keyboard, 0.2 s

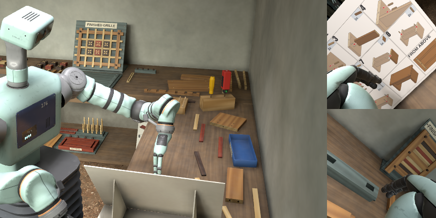R -181 671 654, 0 100 0, 92 0 -40, 81, tips 13 -10 103, 18 89 104, 3 90 105. L -1 713 1114, 2 98 19, 15 -19 97, 81, tips 13 10 103, 18 -89 104, 3 -90 105. Base. Camera 893, 1 41 91, 100 -2 0

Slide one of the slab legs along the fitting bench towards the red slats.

L> d1 f42 w16 k1
